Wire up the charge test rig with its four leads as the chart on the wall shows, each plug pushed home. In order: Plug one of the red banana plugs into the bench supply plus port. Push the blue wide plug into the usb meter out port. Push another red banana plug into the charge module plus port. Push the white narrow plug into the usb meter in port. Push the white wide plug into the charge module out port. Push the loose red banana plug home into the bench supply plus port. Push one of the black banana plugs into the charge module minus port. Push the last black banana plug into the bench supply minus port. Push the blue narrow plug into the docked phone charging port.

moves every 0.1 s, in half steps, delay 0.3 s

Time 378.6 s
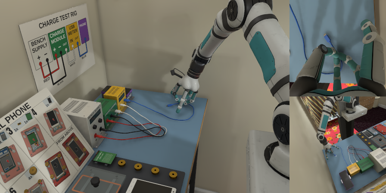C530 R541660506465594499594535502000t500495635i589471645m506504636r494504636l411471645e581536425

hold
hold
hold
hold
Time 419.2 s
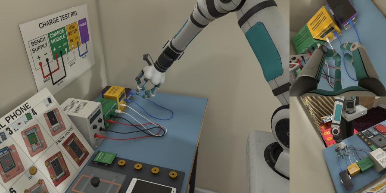C530 R494636495446582520577558472022t500500627i523493647m517523646r483524646l477492647e568520407

hold
hold
R505502496
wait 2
R505500496
hold
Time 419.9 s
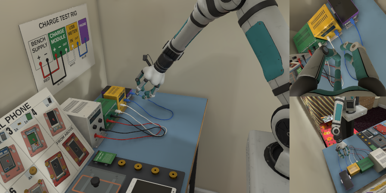C530 R494636494446582519577558472022t500500627i523493647m517523646r483524646l477492647e568520407

hold
Rt500496504i503499501m502503502r498502501l497499501
Rt500481515i518494505m511514505r490514505l482494505
Rt500459522i535488506m521528505r477531505l463488506
Rt500428518i546485502m529540501r474535502l457486503
Rt500433506i541487497m525535497r475534497l456486496
Ri532490493m517524494r483524494l469490493
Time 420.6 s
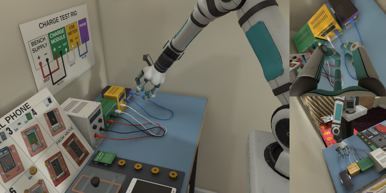C530 R494636494446582519577558472032t500494633i528491649m519527648r481527648l472491648e568520407

Rt500478494m509512495r490514495
Rt500491497
Rt500495499
Rt500498500m501501500
